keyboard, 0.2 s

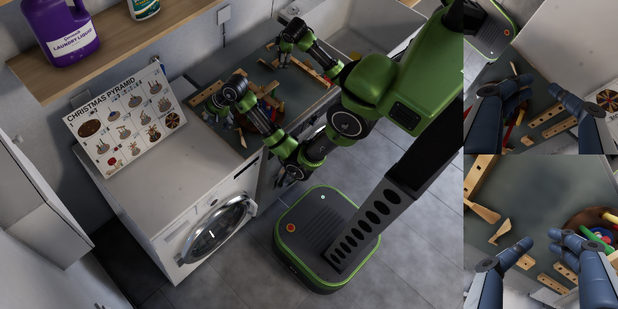R 232 1193 1178, -6 100 -5, 7 -5 -100, 21, tips 0 -19 145, 12 18 147, -12 19 147. L -30 1171 825, 8 100 1, -99 8 11, 20, tips 0 19 145, 12 -18 147, -12 -18 146. Base. Camera 2198, 1 86 51, 100 -1 0

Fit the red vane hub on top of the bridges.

R> d1
